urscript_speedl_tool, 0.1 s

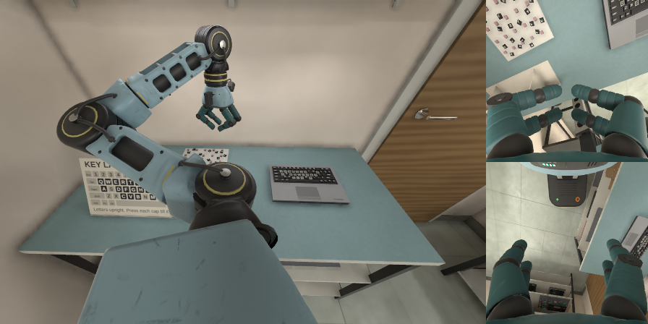R 230 139 -40, 0 100 0, -22 0 98, 112, tips 19 -66 131, 19 66 131, -19 66 131, -19 -66 131. L -72 271 444, -1 100 -8, 90 -2 -44, 10, tips 19 13 108, 19 -14 108, -19 -14 108, -19 14 108. Base. Head 77 42. Camera 1375, 0 68 74, 100 0 0

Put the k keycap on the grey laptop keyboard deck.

speedl(in_tool([0.000, 0.000, 0.000, 0.00, 0.00, 0.00]), a=5) # right
rq_move(0) # right
set_thumb([0.000, 0.000, 0.000]) # right
set_index([0.000, 0.000, 0.000]) # right
set_middle([0.000, 0.000, 0.000]) # right
set_ring([0.000, 0.000, 0.000]) # right
speedl(in_tool([0.154, -0.233, 0.087, -0.05, -0.05, -0.47]), a=5) # left
rq_move(229) # left
set_thumb([0.000, 0.000, 0.000]) # left
set_index([0.000, 0.000, 0.000]) # left
set_middle([0.000, 0.000, 0.000]) # left
set_ring([0.000, 0.000, 0.000]) # left
set_base([0.000, 0.000, 0.00])
set_head([0.00, 0.00])
